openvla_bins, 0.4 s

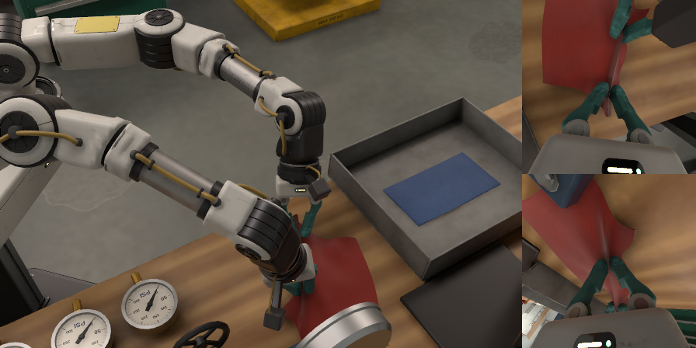R 64 174 837, 33 53 78, -94 26 22, 2. L 62 92 887, 1 96 29, -100 2 -3, 2. Camera 757, 0 -68 -73

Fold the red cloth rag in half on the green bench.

128 128 128 128 128 128 2 128 128 128 128 128 128 0
